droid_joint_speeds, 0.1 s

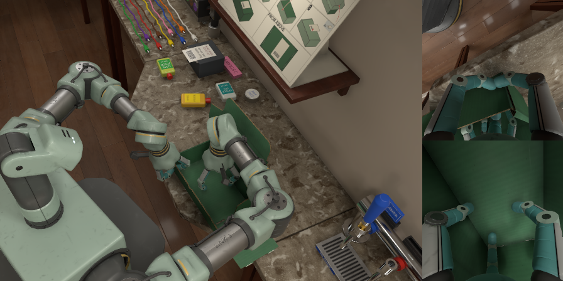R joints 83 11 -91 84 -130 105 103, 512 1 17, 0 0 -100, -46 89 0, 76, tips 0 -46 146, 42 22 146, -39 22 146. L joints 77 35 -90 128 -152 105 132, 430 110 17, 27 -6 -96, 30 95 2, 3, tips 0 11 128, 1 0 127, -16 0 130. Torso joints 315. Base. Camera -51 -444 1075, 48 41 -77, 71 -70 7

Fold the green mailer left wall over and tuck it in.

[0.00, 0.00, 0.00, 0.00, 0.00, 0.00, 0.00, 0.46, 0.000, 0.000, 0.000, -0.006, 0.011, 0.006, 0.000, 0.010, 0.001, 0.00, 0.00, 0.00, 0.00, 0.00, 0.00, 0.00, 1.00, 0.000, 0.080, 0.050, 0.150, -0.079, 0.100, -0.110, -0.059, 0.090, 0.000, 0.000, 0.000, 0.00]
